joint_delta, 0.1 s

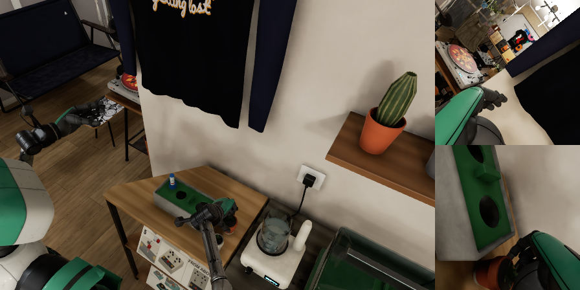R joints 118 83 -115 122 48 -55 22, 529 -359 62, 18 -43 -89, 92 38 0, 33, tips 16 14 125, 14 79 125, 6 44 68, -10 40 60, -21 40 55. L joints 36 20 -2 140 24 -71 106, 533 142 341, 60 -80 1, -79 -60 9, 96, tips 15 12 123, 21 -106 124, 4 -106 125, -13 -107 122, -28 -104 102. Torso joints 188. Base. Camera -16 -542 989, 65 29 -70, 44 -90 4

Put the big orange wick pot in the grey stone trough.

R501501501501502498499485t501519497i503480497m500500498r500500497l500500499 B500500500
